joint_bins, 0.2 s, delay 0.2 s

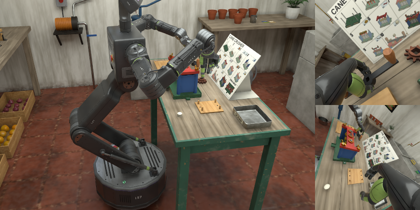R joints 106 96 -73 110 119 -90 -26, 323 -396 1059, -2 -1 -100, 66 75 -2, 44, tips 15 17 124, 24 77 125, 7 76 125, -10 40 66, -21 39 59. L joints 91 51 -98 110 58 -61 59, 523 185 868, -1 0 -100, -99 16 1, 28, tips 15 -24 124, 24 -66 125, 6 -67 125, -10 -41 57, -22 -41 52. Torso joints 341. Base. Camera -245 -1541 1615, 24 83 -50, 96 -28 0

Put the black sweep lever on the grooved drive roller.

129 126 130 126 129 125 130 117 128 128 128 128 128 128 128 128 128 128 128 128 128 128 128 150 126 126 132 146 118 128 36 128 128 128 128 128 128 128 128 128 128 128 128 128 128 128 124 128 128 128
